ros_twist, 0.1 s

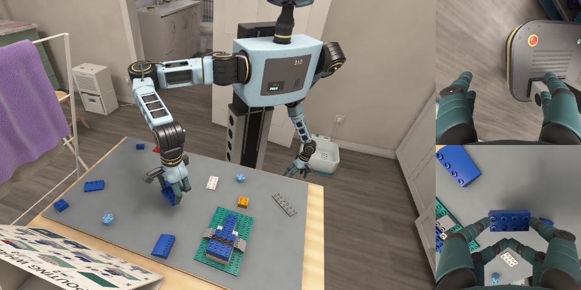R 324 -490 914, -1 0 -100, -93 -36 1, 56, tips 19 -35 130, 19 38 131, -19 5 124, -19 -6 124. L 58 268 469, 0 -17 -98, 0 -98 17, 112, tips 19 66 131, 19 -66 131, -19 -66 131, -19 66 131. Base. Camera 828 -550 1499, -73 29 -62, 35 94 3

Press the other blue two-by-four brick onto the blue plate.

right_twist: {linear: {x: 0.222, y: 0.175, z: 0.034}, angular: {x: 0.02, y: 0.01, z: 0.76}}
right_gripper: {position: 0.041}
right_thumb: {thumb_x: 0.000, thumb_y: 0.000, thumb_z: 0.000}
right_index: {index_x: 0.000, index_y: 0.000, index_z: 0.000}
right_middle: {middle_x: 0.000, middle_y: 0.000, middle_z: 0.000}
right_ring: {ring_x: 0.000, ring_y: 0.000, ring_z: 0.000}
left_twist: {linear: {x: 0.003, y: 0.000, z: -0.001}, angular: {x: 0.00, y: 0.00, z: 0.00}}
left_gripper: {position: 0.112}
left_thumb: {thumb_x: 0.000, thumb_y: 0.000, thumb_z: 0.000}
left_index: {index_x: 0.000, index_y: 0.000, index_z: 0.000}
left_middle: {middle_x: 0.000, middle_y: 0.000, middle_z: 0.000}
left_ring: {ring_x: 0.000, ring_y: 0.000, ring_z: 0.000}
cmd_vel: {linear: {x: 0.000, y: 0.000}, angular: {z: 0.00}}
